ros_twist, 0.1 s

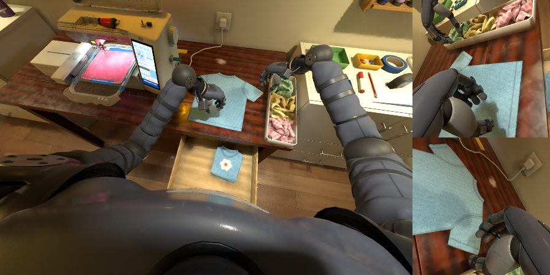R 640 -171 311, 0 0 -100, 72 69 0, 30, tips 15 24 125, 21 69 125, 4 70 125, -13 70 122, -28 72 110. L 480 47 295, 0 1 -100, -56 83 1, 30, tips 15 -24 125, 21 -70 125, 4 -70 125, -12 -70 122, -28 -72 109. Base. Camera 110 11 802, 41 8 -91, 19 -98 0

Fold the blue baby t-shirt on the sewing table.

right_twist: {linear: {x: 0.056, y: 0.038, z: -0.060}, angular: {x: 0.00, y: 0.02, z: 0.32}}
right_gripper: {position: 0.030}
right_thumb: {thumb_x: 0.000, thumb_y: 0.000, thumb_z: 0.000}
right_index: {index_x: 0.000, index_y: 0.000, index_z: 0.000}
right_middle: {middle_x: 0.000, middle_y: 0.000, middle_z: 0.000}
right_ring: {ring_x: 0.000, ring_y: 0.000, ring_z: 0.000}
right_little: {little_x: 0.000, little_y: 0.000, little_z: 0.000}
left_twist: {linear: {x: -0.010, y: -0.168, z: -0.034}, angular: {x: -0.02, y: 0.00, z: -0.55}}
left_gripper: {position: 0.030}
left_thumb: {thumb_x: 0.000, thumb_y: 0.000, thumb_z: 0.000}
left_index: {index_x: 0.000, index_y: 0.000, index_z: 0.000}
left_middle: {middle_x: 0.000, middle_y: 0.000, middle_z: 0.000}
left_ring: {ring_x: 0.000, ring_y: 0.000, ring_z: 0.000}
left_little: {little_x: 0.000, little_y: 0.000, little_z: 0.000}
cmd_vel: {linear: {x: 0.000, y: 0.000}, angular: {z: 0.00}}
